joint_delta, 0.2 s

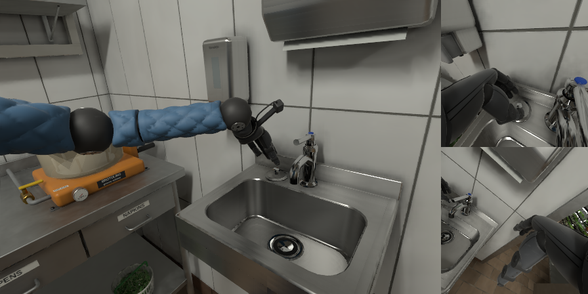R joints 85 38 -57 100 57 -98 50, 563 -199 1253, 0 0 -100, 100 0 0, 96, tips 17 -13 122, 29 106 124, 6 107 125, -18 107 121. L joints 69 19 -69 66 24 -66 105, 722 145 1043, 37 -34 -86, -71 -70 -2, 34, tips 17 -21 124, 26 -72 124, 6 -72 124, -13 -40 67. Torso joints 473. Camera 172 -172 1316, 68 64 -35, 66 -75 -8

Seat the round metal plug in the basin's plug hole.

L499502500503500499500501t500500500i500501500m500500500r500500501
